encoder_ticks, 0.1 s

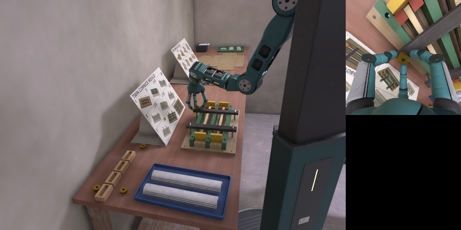R joints -37 16 85 -29 -74 -132, 457 226 89, -1 0 -100, -99 16 1, 34, tips 0 -25 151, 22 13 152, -22 13 151. Torso joints 829. Base. Camera -705 604 701, 86 -18 -47, -24 -97 -8
1622,2227,3019,1720,1209,547,34,0,-25,151,22,13,152,-22,13,151,829,0,0,2048

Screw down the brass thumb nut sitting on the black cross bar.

1667,2192,3067,1910,1318,218,38,0,-27,152,24,14,152,-24,14,152,829,0,0,2048
